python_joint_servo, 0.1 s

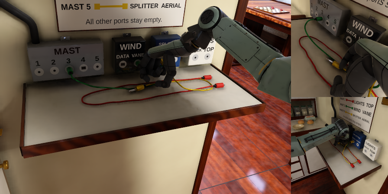R joints 14 21 80 32 -74 -20, 691 -10 30, -6 34 -94, 98 19 0, 12, tips 22 34 128, 24 77 130, 8 52 89, -14 48 79. Torso joints 760. Camera 160 463 415, 65 -55 -52, -62 -79 6
arm.servo_j([0.248, 0.372, 1.393, 0.554, -1.294, -0.350])
arm.gripper.move(0.012)
arm.move_thumb(0.022, 0.034, 0.128)
arm.move_index(0.024, 0.077, 0.130)
arm.move_middle(0.008, 0.052, 0.089)
arm.move_ring(-0.014, 0.048, 0.079)
torso.move(0.760)

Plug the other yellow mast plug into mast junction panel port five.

arm.servo_j([0.248, 0.375, 1.389, 0.552, -1.294, -0.346])
arm.gripper.move(0.013)
arm.move_thumb(0.022, 0.033, 0.129)
arm.move_index(0.024, 0.080, 0.130)
arm.move_middle(0.008, 0.053, 0.090)
arm.move_ring(-0.014, 0.048, 0.080)
